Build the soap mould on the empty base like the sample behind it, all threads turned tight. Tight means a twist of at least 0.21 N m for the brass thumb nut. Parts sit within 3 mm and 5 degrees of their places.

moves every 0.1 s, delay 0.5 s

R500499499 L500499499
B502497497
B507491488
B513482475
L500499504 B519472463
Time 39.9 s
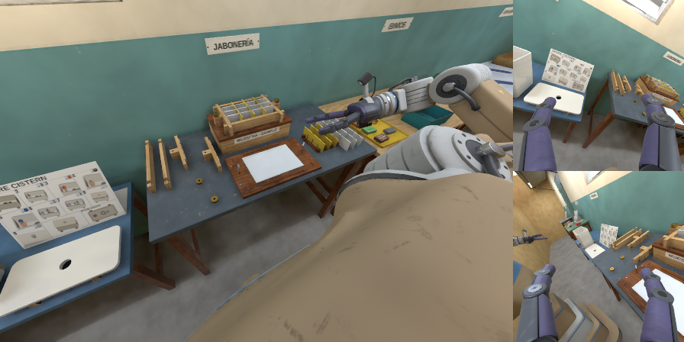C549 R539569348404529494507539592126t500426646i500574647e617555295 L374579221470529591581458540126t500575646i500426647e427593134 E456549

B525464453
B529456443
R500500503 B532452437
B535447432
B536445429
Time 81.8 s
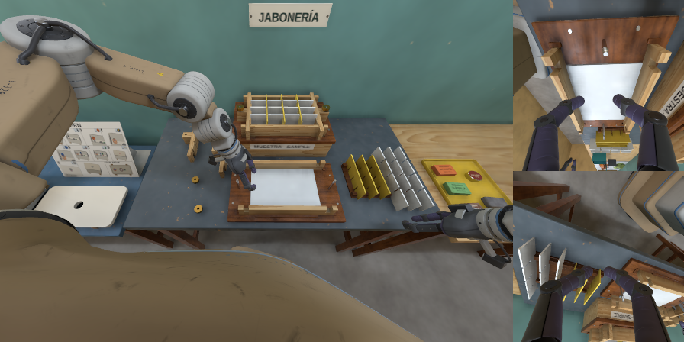C557 R606622284488594532406500466016t500484646i500516647e638546215 L491625325537593498501502600043t500530646i500471646e415538323 E515557

L467510540
L468512539501499500500
L470511537
L473509532
L479507525
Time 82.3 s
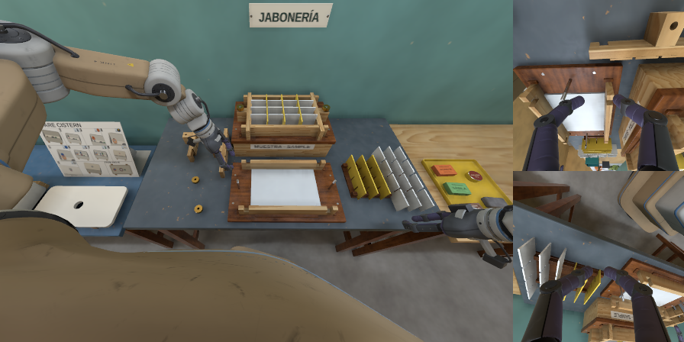C557 R606622284489594532406500466016t500484646i500516647e639546215 L472629346537593499501501600043t500530646i500471646e405537320 E515557

L486505518
L491503510
hold
hold
hold
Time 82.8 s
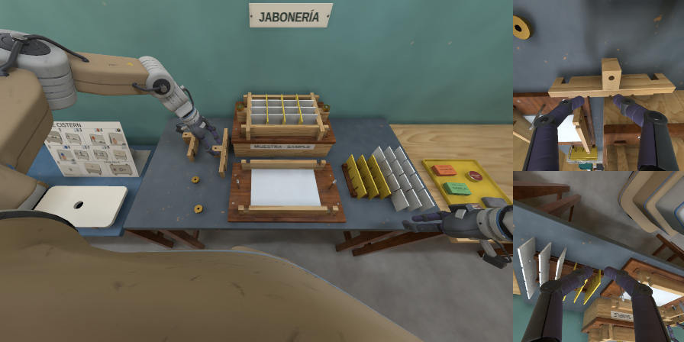C557 R606622284489594532406500466016t500484646i500516647e639546215 L458635365537593499500501600043t500530646i500471646e408542321 E515557

hold
hold
hold
L500499498
hold
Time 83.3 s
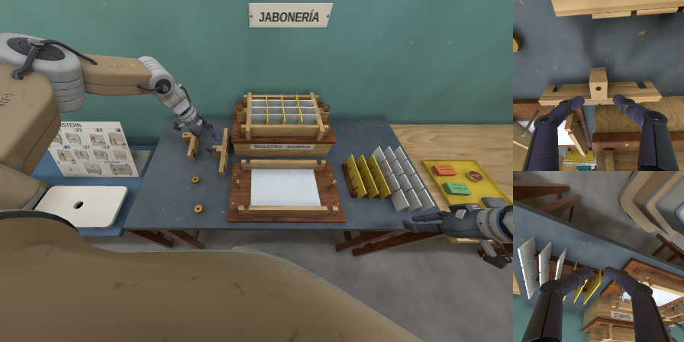C557 R606622284489594532406500466016t500484646i500516647e639546215 L456636368537593500500500600043t500530646i500471646e409543321 E515557

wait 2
L500503499
L500509500
L500513500
L499515499
L499513498
L499510499
L499505499
hold
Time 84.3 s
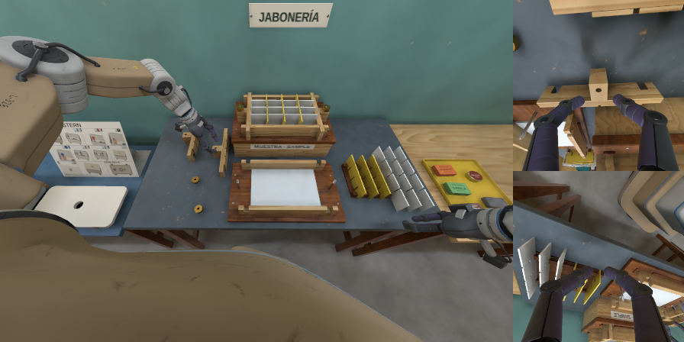C557 R606622284489594532406500466016t500484646i500516647e639546215 L456639368537593500500500600043t500530646i500471646e411545322 E515557

hold
Lt500494500i500506500
Lt500496500i500503500
Lt500492498i500512497
Lt500495500i500504500
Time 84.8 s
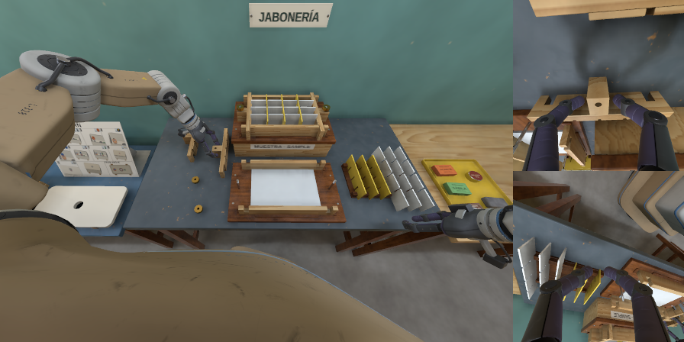C557 R606622284489594532406500466016t500484646i500516647e639546215 L456645368537593500500500600043t500530646i500471646e412549322 E515557

Lt500496500i500503501
Lt500497499i500505499
Lt500486495i500522492
Lt500477489i500534482
L499498499t500475488i500536480
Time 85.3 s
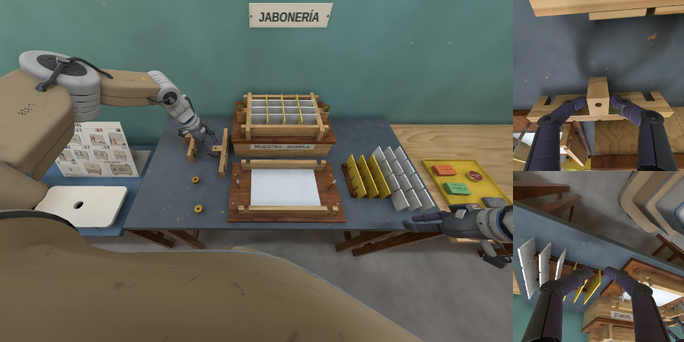C557 R606622284489594532406500466016t500484646i500516647e639546215 L456644368537593500500500600028t500523645i500478645e412549322 E515557

L499493499t500473488i500537480
L499487499t500474488
L500482498500499500500
L500479498
L499481499
L499485499
L499491499
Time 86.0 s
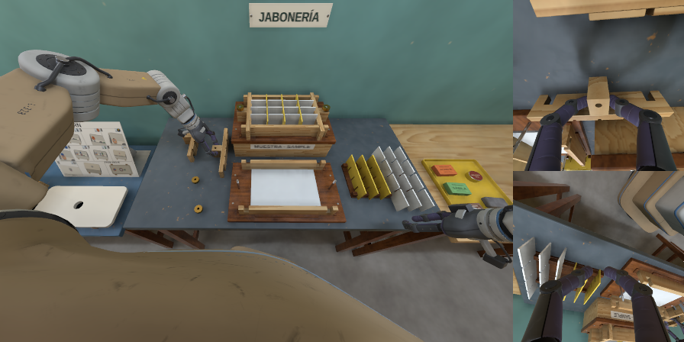C557 R606622284489594532406500466016t500484646i500516647e639546215 L456643368537593500500500600023t500520645i500480645e411547322 E515557

hold
hold
hold
L500493492
L501486486
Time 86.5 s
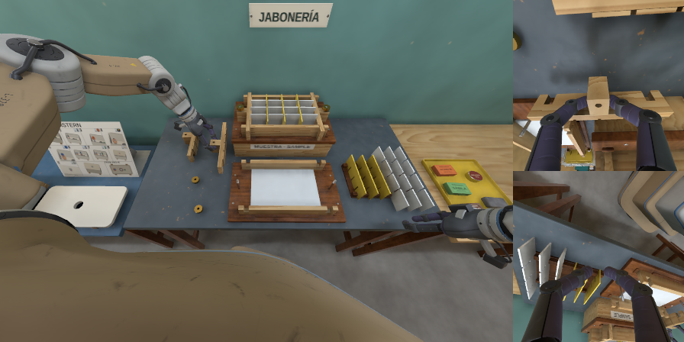C557 R606622284489594532406500466016t500484646i500516647e639546215 L456635368537593500499500600023t500520645i500480645e409542321 E515557

L502479479
L503473473
L505467467500501499500e479478489
L507464463e480479488
L510465460
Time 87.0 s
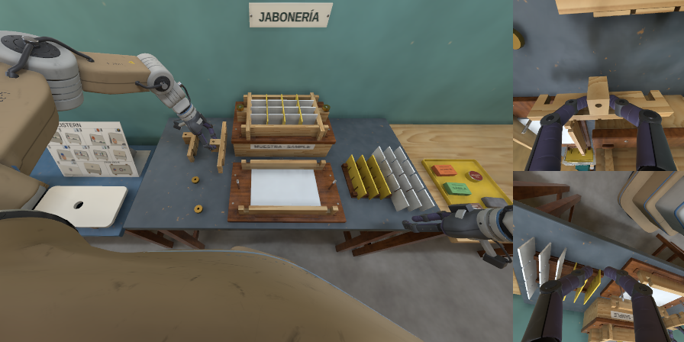C557 R606622284489594532406500466016t500484646i500516647e639546214 L456633366537593500499500600023t500520645i500480645e406540320 E515557

L515468459
L523475460498501498500
L530483461
L535491464499501498500
L537499468499501497500e521499511
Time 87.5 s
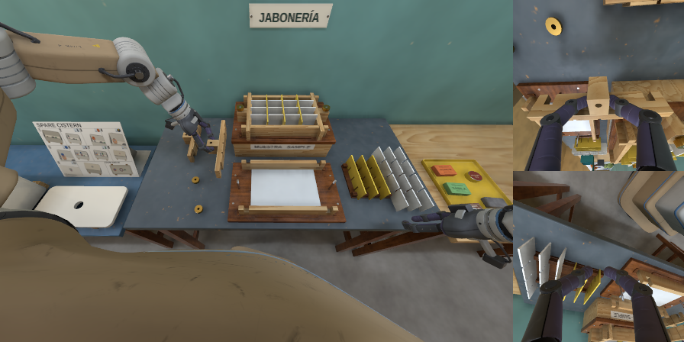C557 R606622284489594532406500466016t500484646i500516647e639546215 L459618350537593501499499600023t500520645i500480645e394531314 E515557

L531510474
L523519481499501498500
L512524489
L503523496
L498517498
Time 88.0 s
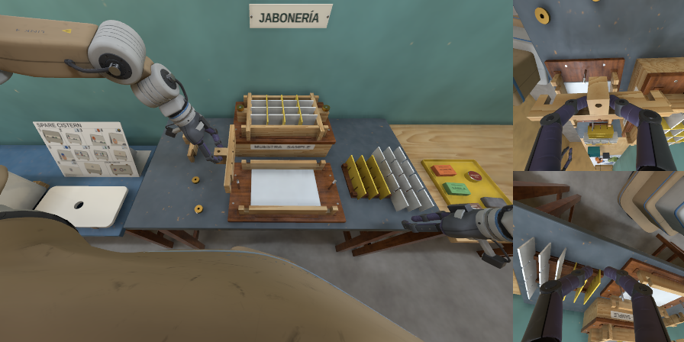C557 R606622284489594532406500466016t500484646i500516647e639546215 L474609331539592500500500600023t500520645i500480645e397528316 E515557

L498510499
L499503500
L499500499
hold
hold
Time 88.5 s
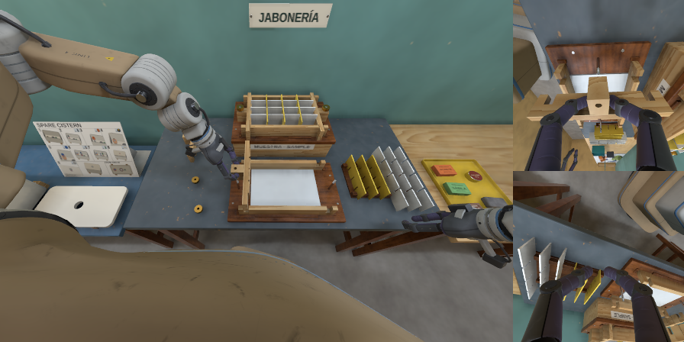C557 R606622284489594532406500466016t500484646i500516647e638546215 L482620324541591499501501600023t500520645i500480645e403535319 E515557

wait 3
L499501499
L499504499501501499500
L499505499
L499503499
L499504499
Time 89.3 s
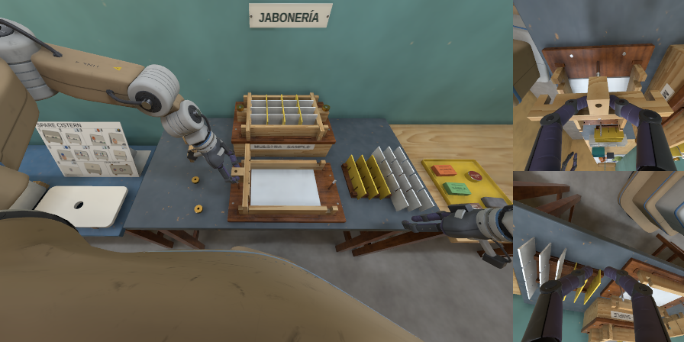C557 R606622284489594532406500466016t500484646i500516647e638546215 L482622324541591499501501600023t500520645i500480645e403536319 E515557

L499505499
L498505499
L498505499
L499506499
L499506499
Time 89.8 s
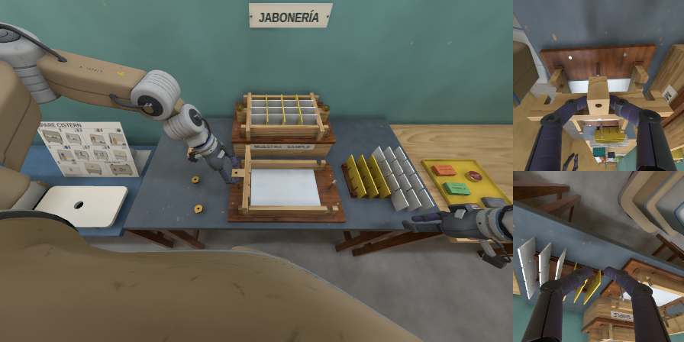C557 R606622284489594532406500466016t500484646i500516647e639546215 L482625324542591499502500600023t500520645i500480645e403538319 E515557

L499505499
L499504499
L499502499
L499500499
hold
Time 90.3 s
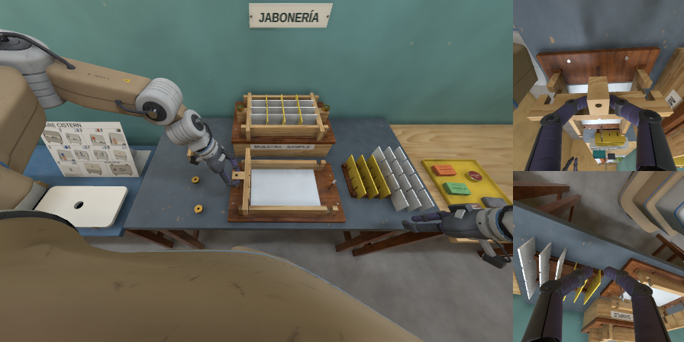C557 R606622284489594532406500466016t500484646i500516647e639546215 L482628324542591499502500600023t500520645i500480645e403540320 E515557

hold
L499503499
L499507499500499501500
L499509499
L499509499500500501500
L499509499e507504502
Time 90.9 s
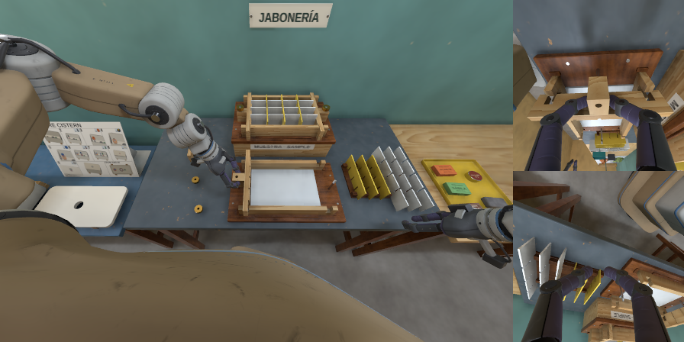C557 R606622284489594532406500466016t500484646i500516647e638546215 L482630324542591499502500600023t500520645i500480645e404541320 E515557

L499509499501500501500e509501503
L498508499501500502500e507504502
L499506499e505506501
L499504500e504502501
L498504499e501504500
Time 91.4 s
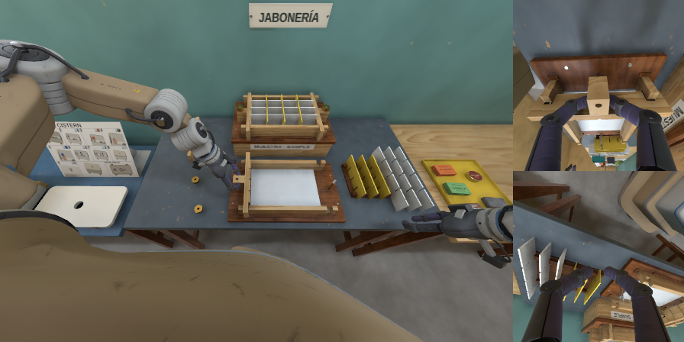C557 R606622284489594532406500466016t500484646i500516647e638546215 L482635324540592499501500600023t500520645i500480645e406544320 E515557

L498502499500500498500t500475489i500538479e496506498
L498502499500500496500e494506497
L499501500
L499500499
hold
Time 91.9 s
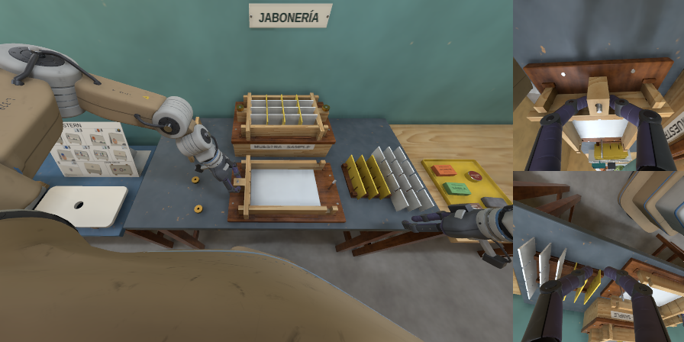C557 R606622284489594532406500466016t500484646i500516647e638546215 L482639324538592500501500600023t500520645i500480645e408546321 E515557

hold
hold
L499500499t500487496i500521492
Lt500499500i500501500
Lt500502500i500498500
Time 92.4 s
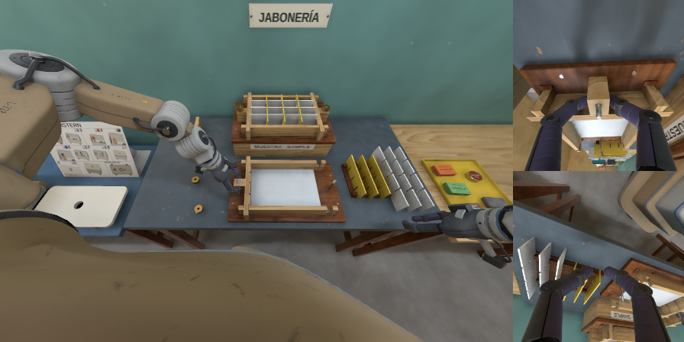C557 R606622284489594532406500466016t500484646i500516647e638546215 L482640324541591500501500600023t500520645i500481645e406547320 E515557

Lt500504500i500496500
Lt500507500i500493500
Lt500507500i500493500
Lt500504501i500495501
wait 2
L500498500
hold
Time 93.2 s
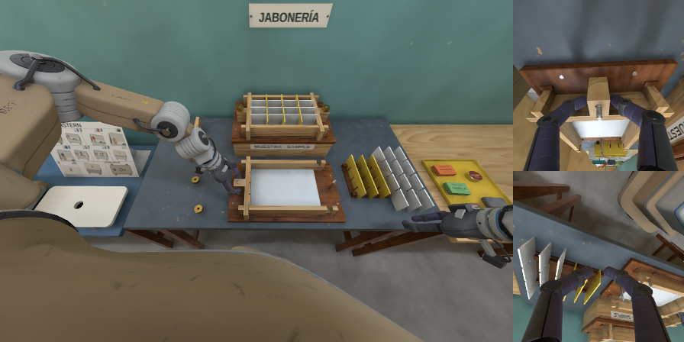C557 R606622284489594532406500466016t500484646i500516647e638546215 L482641324541591500501500600039t500529646i500473646e406547320 E515557

L499498499
L499494499
L499486499
L495478500499497500500
L490473503499492500500
L484475505500487500500
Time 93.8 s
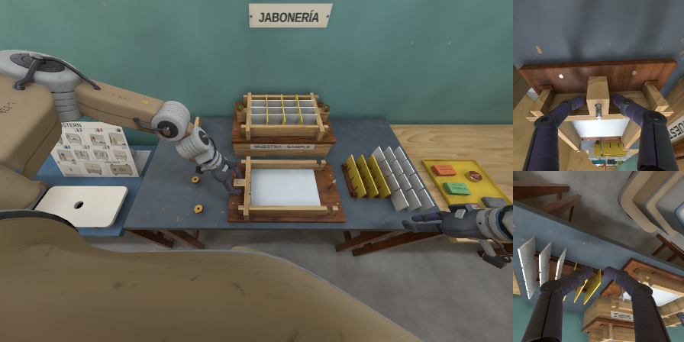C557 R606622284489594532406500466016t500484646i500516647e638546215 L482640324542591500501500600042t500530646i500471647e406547320 E515557

L480481506500483500500
L479486508499481500500
L478489508499481500500
L478490508500481500500
L479490508500481500500
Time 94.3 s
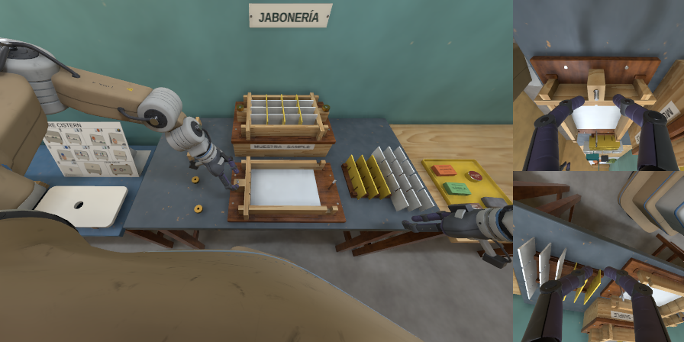C557 R606622284488594532406500466016t500484646i500516647e638546215 L478630325541591504490500600042t500530646i500471647e400541318 E515557

L479490508499481500500e490490493
L479490507499481500500e491492494
L479489508500481500500e491493493
L478489508500480501500e493493494
L479490508500480501500
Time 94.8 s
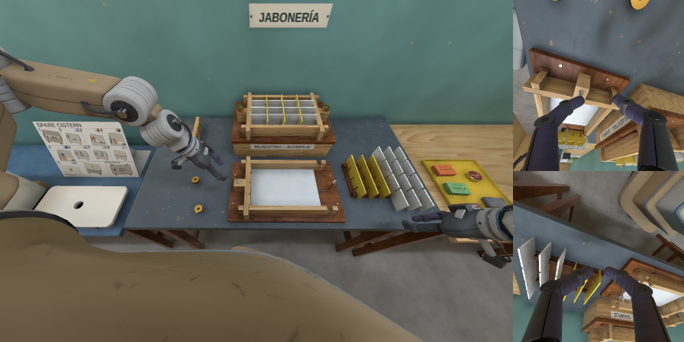C557 R606622284489594532406500466016t500484646i500516647e639546215 L467624331538591518456501590042t500530646i500471647e391538313 E515557

L479490508500481500500
L479490508499481500500
L479489508499481500500
L480489508500481501500
L480490508500481501500
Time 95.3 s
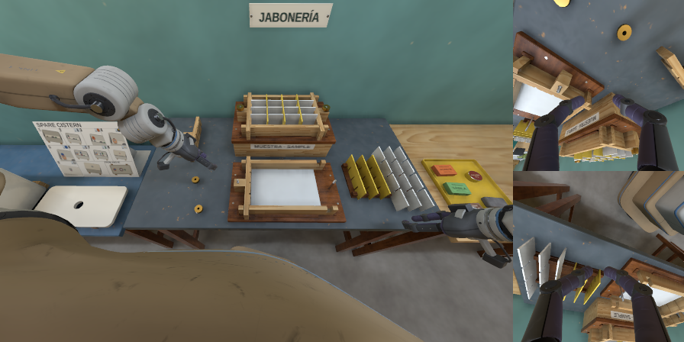C557 R606622284489594532406500466016t500484646i500516647e639546215 L456618336529591529426502568042t500530646i500471647e385534309 E515557

L480490508500481500500
L479489508500480500500
L480490508500481501500
L481490508499483501500
L484491506499485500500
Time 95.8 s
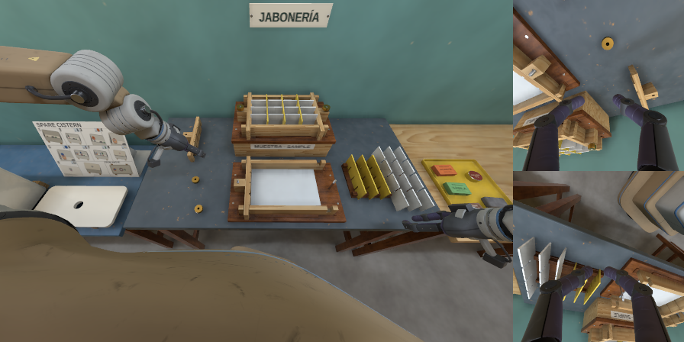C557 R606622284489594532406500466016t500484646i500516647e639546215 L445613341517591537407502538042t500530646i500471647e383531306 E515557

L488494504500489500500
L492496502500493501500e503494502
hold
hold
hold
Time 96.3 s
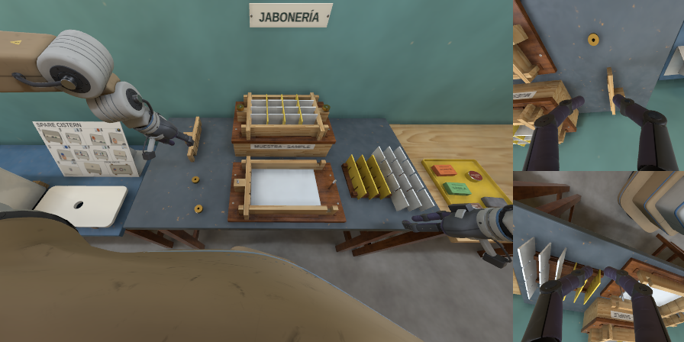C557 R606622284489594532406500466016t500484646i500516647e639546215 L434609345505592539400503505042t500530646i500471647e382528305 E515557

hold
B503497500
B510489500
B519478500
L504498501500500500500 B527468499
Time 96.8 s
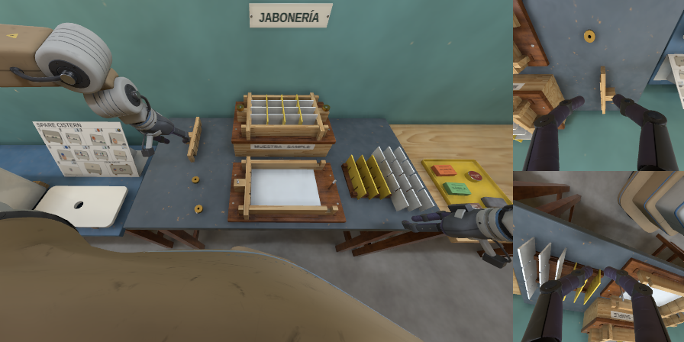C557 R606622284489594532406500466016t500484646i500516647e639546215 L432608346501592539400502499042t500530646i500471647e383527306 E515557

B534460499
B536458500
B537458500
B533462499
B526469499
